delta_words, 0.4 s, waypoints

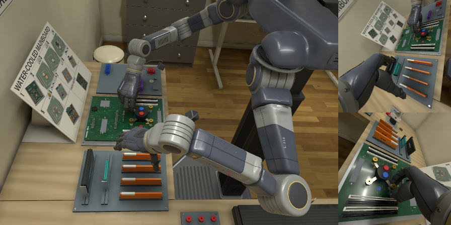R -72 783 784, 0 100 0, -27 0 -96, 20, tips 15 29 124, 23 64 125, 6 64 125, -10 40 66, -22 39 59. L -14 633 436, 0 100 0, 75 0 -66, 96, tips 15 12 123, 21 -106 124, 4 -106 125, -13 -107 122, -28 -104 102. Base. Camera 825, 8 72 69, 99 -10 0

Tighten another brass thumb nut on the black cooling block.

R up 1 away 1 cw 1 close 11t500506500i500493500m500495500r500500500l501500499 L right 0 B500500500
